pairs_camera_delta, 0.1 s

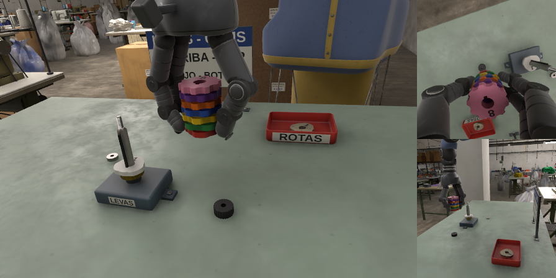R -7 -28 391, 8 89 46, -80 -21 56, 44, tips 0 -34 176, 15 33 178, -15 32 178. Camera 315, -8 -89 -46

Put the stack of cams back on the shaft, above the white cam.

position x=-40 y=-26 z=+5 rotation rx=+0.4 ry=+0.3 rz=+0.4 grip=-15 thumb thumb_x=+0 thumb_y=+9 thumb_z=-3 index index_x=+0 index_y=-7 index_z=-2 middle middle_x=+0 middle_y=-8 middle_z=-2
